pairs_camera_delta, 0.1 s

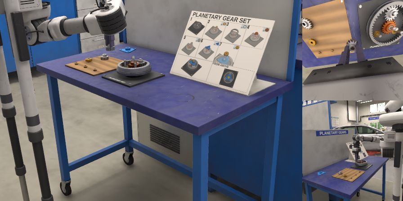R -189 -261 1799, 4 93 37, 70 24 -67, 20. Base. Camera 549, -4 -93 -37

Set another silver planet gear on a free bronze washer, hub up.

position x=+40 y=+13 z=-41 rotation rx=-0.5 ry=+2.1 rz=+0.8 grip=-11 | base forward=+0 left=+0 turn_left=+0.0
